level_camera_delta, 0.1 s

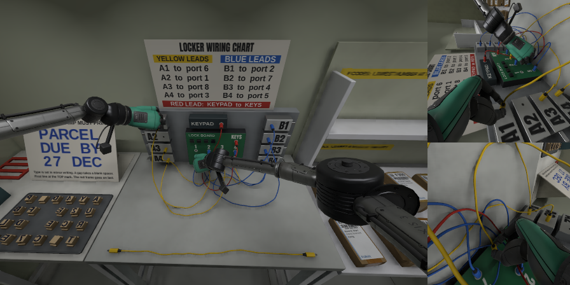R -25 555 528, 25 60 76, -93 36 2, 0, tips 15 35 125, 19 56 127, 7 44 68, -10 41 60, -22 41 54. L -209 352 531, 2 66 75, -100 0 3, 2, tips 14 -33 125, 16 -56 126, 7 -44 67, -10 -41 60, -22 -40 54. Base. Head 0 36. Camera 609, 0 63 78, 100 0 0

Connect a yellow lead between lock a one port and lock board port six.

R501500505500500500499t502521493i501479492m500500498r500500499l501501498 L500502505500500500498t502490497i501509497m500500498r500499499l500499499 B500500500 E501500
